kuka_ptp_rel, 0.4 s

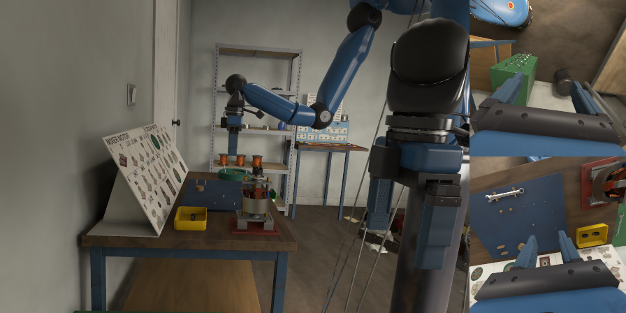R joints -6 15 97 0 -112 7, 516 -173 200, 0 0 -100, 3 100 0, 44. L joints 48 9 106 0 -115 -48, 345 510 201, 0 0 -100, 0 100 0, 94. Torso joints 834. Base. Camera 589 849 350, -8 -98 -16, -100 7 6

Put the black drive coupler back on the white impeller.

END
